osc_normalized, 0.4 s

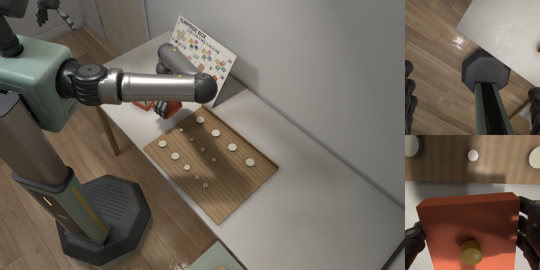R 367 -349 124, -1 1 -100, -92 39 1, 96, tips 0 -60 145, 23 54 147, 0 54 146, -23 54 147. L 449 182 396, 0 0 -100, 0 -100 0, 126, tips 0 76 145, 23 -74 147, 0 -74 147, -23 -74 147. Base. Camera -493 -779 1252, 55 17 -82, 31 -95 1

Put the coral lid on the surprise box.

[0.328, 0.633, -0.001, -0.025, -0.004, 0.179, -0.28, 0.000, -0.002, 0.000, 0.000, -0.006, 0.000, 0.000, -0.006, 0.000, 0.000, -0.012, 0.000, 0.001, 0.002, 0.000, 0.000, 0.000, 0.000, -1.00, 0.000, 0.000, 0.000, 0.000, 0.000, 0.000, 0.000, 0.000, 0.000, 0.000, 0.000, 0.000, 0.000, 0.000, 0.000]
